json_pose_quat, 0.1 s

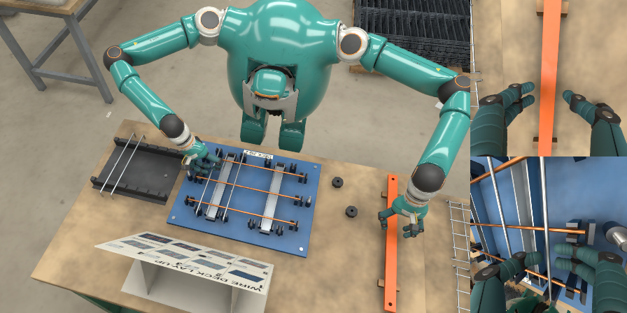R 408 -138 34, 1 47 -88, 0 -88 -47, 15, tips 0 -17 129, 12 15 131, -12 16 130. L 486 465 58, 16 0 -99, 0 -100 0, 44, tips 0 31 145, 12 -30 147, -12 -30 147. Base. Camera 1001 147 1045, -54 -18 -82, -26 96 -4
{"right": {"position": [0.408, -0.138, 0.034], "rotation": [0.244, -0.970, 0.002, -0.005], "gripper": 0.015, "thumb": [0.000, -0.017, 0.129], "index": [0.012, 0.015, 0.131], "middle": [-0.012, 0.016, 0.130]}, "left": {"position": [0.486, 0.465, 0.058], "rotation": [0.000, -0.997, 0.000, -0.078], "gripper": 0.044, "thumb": [0.000, 0.031, 0.145], "index": [0.012, -0.030, 0.147], "middle": [-0.012, -0.030, 0.147]}, "base": [0.000, 0.000, 0.000]}

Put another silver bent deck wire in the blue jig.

{"right": {"position": [0.408, -0.148, 0.057], "index": [0.012, 0.016, 0.131]}, "left": {"thumb": [0.000, 0.030, 0.146], "middle": [-0.012, -0.029, 0.146]}}
